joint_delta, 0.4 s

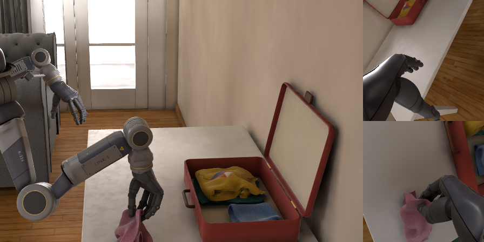R joints 57 37 -42 93 31 -113 -29, 405 -371 85, -46 -20 -87, 80 34 -50, 1, tips 16 44 122, 20 61 125, 4 59 125, -13 54 122, -27 56 109. L joints 100 48 -79 111 79 -86 -45, 360 312 122, 0 0 -100, -65 76 0, 96, tips 15 13 123, 21 -106 124, 4 -107 125, -13 -107 121, -28 -104 102. Torso joints 550. Base. Camera 7 -1665 858, 36 87 -35, 93 -37 2

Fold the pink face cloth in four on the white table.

R527503544602597501521499t503528484i499478491m500490495r500499500l500499500 L501499499499499501499500t500500500i500500500m500499500l501500500 T501 B500500500
